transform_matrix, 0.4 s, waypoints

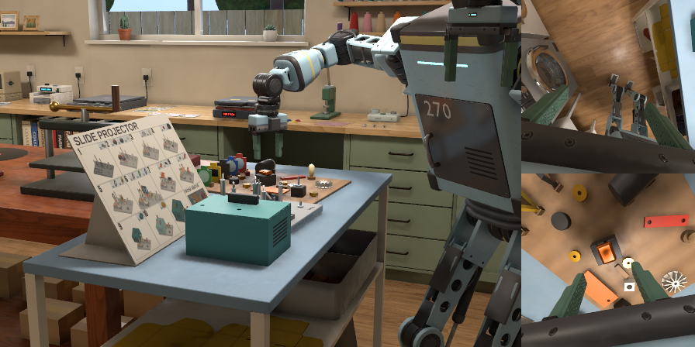R 322 -553 908, 0 1 -100, -99 -13 0, 67. L 333 314 1197, 0 0 -100, 15 -99 0, 110. Base. Camera 1175 1206 1282, -42 -88 -22, -90 43 0
right matrix: 0.135 -0.991 -0.001 0.322 -0.991 -0.135 0.008 -0.553 -0.008 0.000 -1.000 0.908; gripper: 0.067
left matrix: 0.989 0.149 -0.002 0.333 0.149 -0.989 -0.003 0.314 -0.002 0.002 -1.000 1.197; gripper: 0.110
base: 0.000 0.000 0.000

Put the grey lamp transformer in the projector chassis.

right matrix: 0.271 -0.963 -0.002 0.320 -0.963 -0.271 0.007 -0.553 -0.007 0.000 -1.000 0.902
left matrix: 0.989 0.149 -0.002 0.333 0.149 -0.989 -0.003 0.313 -0.002 0.002 -1.000 1.198
